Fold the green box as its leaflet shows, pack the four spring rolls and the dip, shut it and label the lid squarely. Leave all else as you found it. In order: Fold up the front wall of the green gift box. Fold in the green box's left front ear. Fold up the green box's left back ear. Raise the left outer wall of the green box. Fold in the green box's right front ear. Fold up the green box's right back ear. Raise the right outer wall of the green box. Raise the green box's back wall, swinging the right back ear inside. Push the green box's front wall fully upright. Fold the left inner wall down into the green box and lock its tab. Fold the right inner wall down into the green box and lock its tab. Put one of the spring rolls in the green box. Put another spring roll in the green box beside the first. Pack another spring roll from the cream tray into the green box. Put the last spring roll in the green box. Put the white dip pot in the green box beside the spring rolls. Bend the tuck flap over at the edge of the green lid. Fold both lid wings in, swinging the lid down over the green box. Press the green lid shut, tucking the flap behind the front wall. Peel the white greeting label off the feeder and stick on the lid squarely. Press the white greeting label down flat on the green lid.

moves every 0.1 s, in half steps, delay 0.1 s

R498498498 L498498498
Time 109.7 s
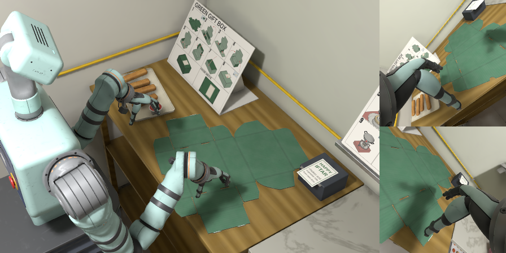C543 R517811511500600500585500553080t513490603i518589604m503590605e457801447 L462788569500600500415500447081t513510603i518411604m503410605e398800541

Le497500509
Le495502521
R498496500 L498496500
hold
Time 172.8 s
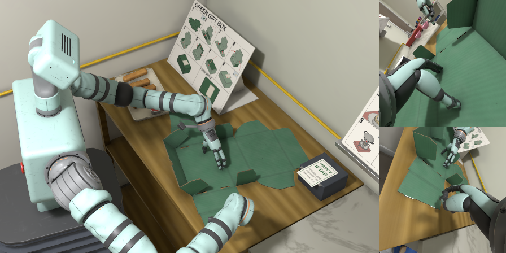C543 R535827485509599495512504599000t527566579i524592602m504533553e482776413 L520838568502600498442503581081t513509603i518411604m503412605e439798610

R486542452487502504500 Lm499492500
R491550483484502503500
R498534498488500502500
Lm500492499
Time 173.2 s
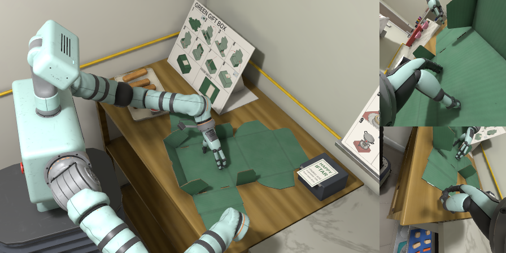C543 R533836478507599486512513598000t527566579i524592602m504533553e480777411 L520838568502600498442503581081t513509603i518411604m503411605e439798610

hold
R502500502 Lm500491499
Lm500495500
hold
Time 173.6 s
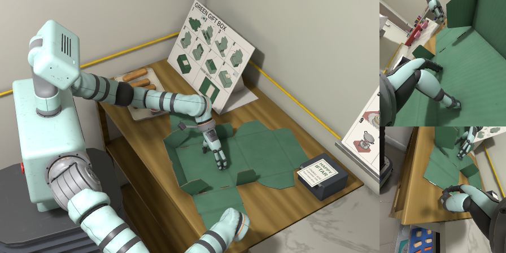C543 R533836478507599485512514598000t527566579i524592602m504533553e480777411 L520839568501600499442502582081t513510603i518411604m503405604e439798610

Lm500499501
Lm500501501
Lm500502501
Lm500503501
Lm501504502
R503504506 Lm501505502
R504516510 Lm501506502
R502518514 Lm501507502
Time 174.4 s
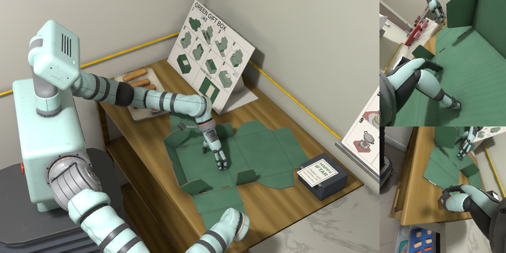C543 R533838479507599485512514598000t527566579i524592602m504533553e480778412 L520839567501600499442502582081t513510603i518411604m503405604e439798610

R499508516 Lm501509503
R497506517
R499506516500498500500i501501500 Lm501510503
R498510512508498501500 Lm501511503
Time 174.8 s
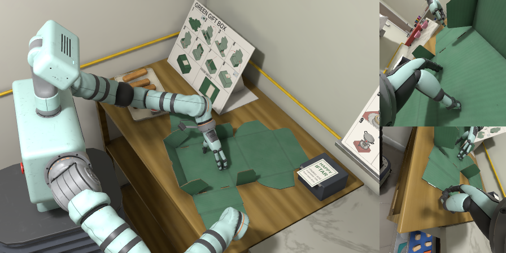C543 R533838482507599487512512599000t527566579i523588603m504533553e481779413 L520839567502600499442502581081t513510602i518411604m503405604e439798610

R499514506518498499500 Lm501512503
R498516502526496498500i503505499 Lm501513503
R498516502532496497500 Lm501514503
R501514504534496496500i504507498
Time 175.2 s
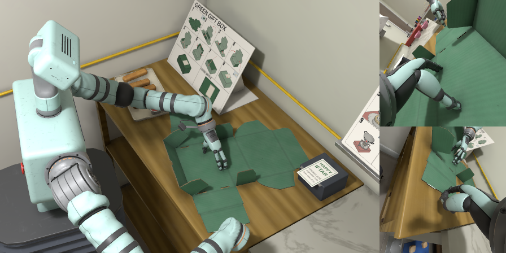C543 R532840482508599508510491599000t527566579i522585604m504533553e475784411 L520839567502600498442503582081t513511602i518411604m503406604e439798610

R501512506534496496500i504509497 Lt499494501m501515503
R499510508534498496500i504511496 Lm501516503
R499508508536498496500i504512496
R498506512536496494500i505513495 Lm501517503
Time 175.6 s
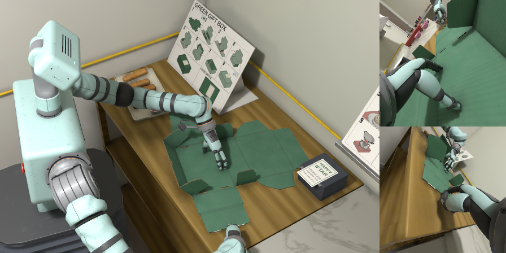C543 R533843483511592537507462592000t527566579i523583605m504533553e468794413 L520839567502600498442503582081t513512602i518411604m503407604e439798610

R499502516532496495500i505515495 Lm501518503
R497496519524498496500i505517494
R496488523518498497500i505519493 Lm501519503
R493480530512498498500i505522492 Lt499493501
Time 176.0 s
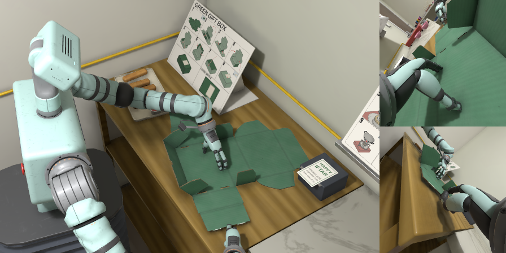C543 R533841485513585551505448585000t527566579i523581605m504533553e464800416 L521839567502600498442503582081t512512602i518411604m503409605e439798610

R491476534i505522492 Lm501518502
R492468540506500499500i502512494 Lm501519502
R489458555516498499500i501509495
R483454570518498499500i500506496 Lm501519502
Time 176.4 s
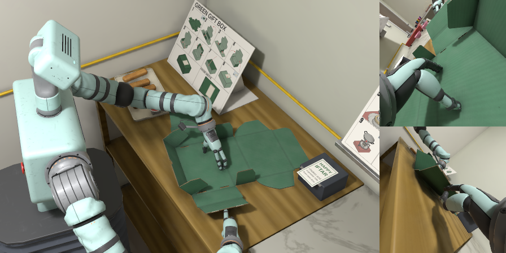C543 R531835495513581558504441581000t527566579i527603597m504533553e464802418 L520839567502600498442503582081t513511602i518411604m503410605e439798610

R478452579512500498500i500503498
R477456583506500499500i499499500 Lm502517503
R476466589 Lm502515503
R474480591i499498501e523504527 Lm502513503
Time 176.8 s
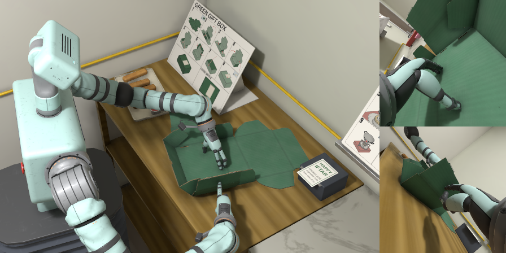C543 R526825512513577563503437577000t527566579i526604596m504533553e466803422 L520838567503600497442504581081t513511602i518411604m503414605e439798610

R474494589i499496502e523504531
R477504581496500501500i499495503 Lm502512503
R480510566488500502500i499494503 Lm502511503
R487508545488500502500i499493503 Lm502510503
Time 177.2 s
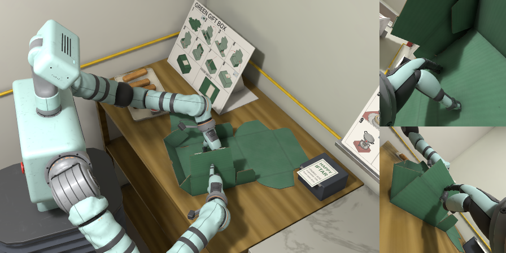C543 R520826529513579560504440580000t527566579i525601598m504533553e472803428 L520838568503600497442504581081t513511602i518411604m503414606e439798610

R495504521i500493503 Lm502509503
R508494485496500501500i500493503
R521478442496500499500i500493503 Lm502508503
R527470415492500499500i500494503 Lm502508502
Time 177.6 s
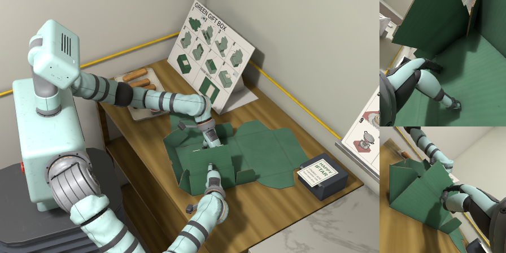C543 R521824526513581557504442582000t527566579i524594601m504533553e473800425 L520838568503600497442504581081t513510602i518411604m503413606e439798610

R527472406484502503500i500494503 Lm502507502
R529476404478502504500i500495502 Lm502506502
R529480404474502504500i500500501
R525468415470502503500i500503499 Lm502505502
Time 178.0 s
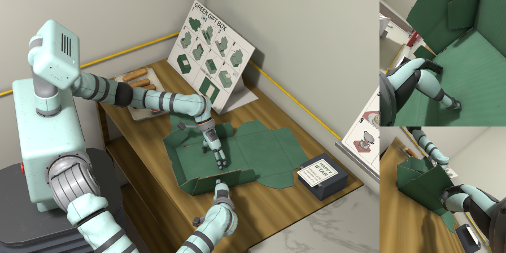C543 R527818502512590542506458590000t527566579i524589604m504533553e473788412 L520838568503600497442504581081t513510602i518411604m503413606e439798610

R521442430468502503500i500504498
R515444455474502504500 Lm502504502
R509470480 Lm502503502
R504492497496500501500i500501500 Lm502503501
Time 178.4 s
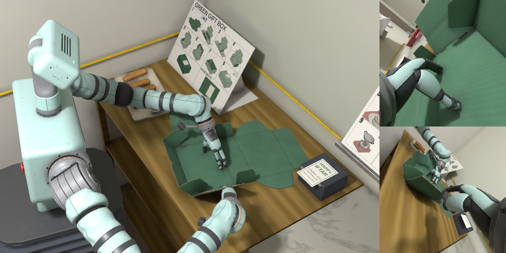C543 R530810493511595528508471595000t527566579i524592602m504533553e476773406 L520838568503600497442504581081t513510602i518411604m503413606e439798610

Lm502502501
hold
Lm503501502
R502500502
Lm503500502
hold
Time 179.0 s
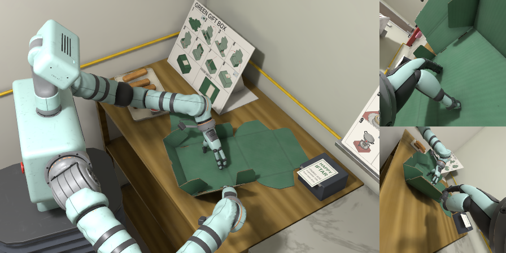C543 R530810493511595528508471596000t527566579i524592602m504533553e476773406 L520838568503600498442504581081t513509602i518411604m504412606e439798610

Lm502499502
hold
Lm502499501
Rt500499501 Lm502498501
Rt500490511i498499501m500499508
Rt497470523i496498501m500505529
Rt491440526i494497502m499526547 Lm502497501
Rt489440517m499555543
